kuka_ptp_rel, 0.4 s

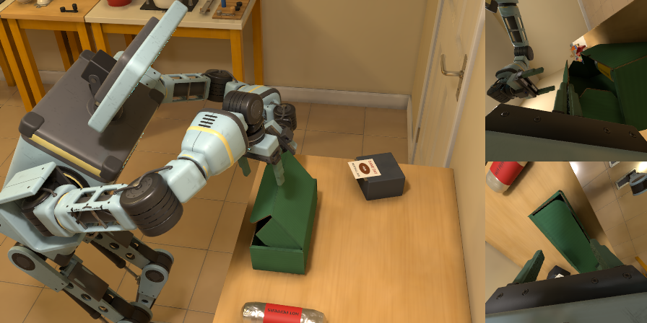R joints 146 18 -90 88 -76 91 2, 534 -34 247, 18 6 -98, -92 36 -14, 89. L joints 88 53 -60 97 -23 53 -36, 525 125 160, -1 -100 -1, 65 0 -76, 2. Torso joints 333. Base. Camera 754 -1032 1132, -20 75 -63, 97 22 -5

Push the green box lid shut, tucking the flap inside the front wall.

R: PTP_REL {A1 -3.75, A2 -10.16, A3 -0.10, A4 -17.30, A5 1.52, A6 5.89, A7 -23.78}
L: PTP_REL {A1 -0.14, A2 -0.13, A3 0.15, A4 -0.09, A5 -0.08, A6 0.05, A7 -0.59}
L: GRIP(0.0)
